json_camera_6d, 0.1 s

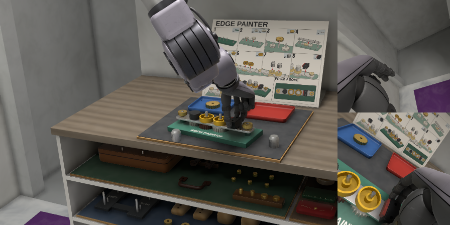R 190 21 1390, 6 93 36, 58 -33 74, 43, tips 15 18 125, 23 76 126, 5 76 126, -11 40 66, -27 38 59. L -691 -213 1708, 7 93 36, -11 36 -92, 96, tips 15 12 123, 26 -105 124, 5 -106 125, -16 -106 122, -40 -102 103. Base. Camera 599, -7 -93 -36
{"right": {"position": [0.190, 0.021, 1.390], "rotation": [-0.810, -0.161, 0.563, 0.582, -0.328, 0.744], "gripper": 0.043, "thumb": [0.015, 0.018, 0.125], "index": [0.023, 0.076, 0.126], "middle": [0.005, 0.076, 0.126], "ring": [-0.011, 0.040, 0.066], "little": [-0.027, 0.038, 0.059]}, "left": {"position": [-0.691, -0.213, 1.708], "rotation": [0.991, -0.020, -0.130, -0.114, 0.365, -0.924], "gripper": 0.096, "thumb": [0.015, 0.012, 0.123], "index": [0.026, -0.105, 0.124], "middle": [0.005, -0.106, 0.125], "ring": [-0.016, -0.106, 0.122], "little": [-0.040, -0.102, 0.103]}, "base": [0.000, 0.000, 0.000]}

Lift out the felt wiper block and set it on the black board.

{"right": {"position": [0.190, 0.021, 1.390], "rotation": [-0.810, -0.162, 0.564, 0.583, -0.328, 0.743], "gripper": 0.026, "thumb": [0.015, 0.024, 0.124], "index": [0.023, 0.073, 0.125], "middle": [0.005, 0.073, 0.125], "ring": [-0.012, 0.041, 0.066], "little": [-0.027, 0.038, 0.059]}, "left": {"position": [-0.691, -0.213, 1.708], "rotation": [0.991, -0.020, -0.130, -0.114, 0.364, -0.924], "gripper": 0.096, "thumb": [0.015, 0.012, 0.123], "index": [0.026, -0.105, 0.124], "middle": [0.005, -0.106, 0.125], "ring": [-0.016, -0.106, 0.122], "little": [-0.040, -0.102, 0.103]}, "base": [0.000, 0.000, 0.000]}
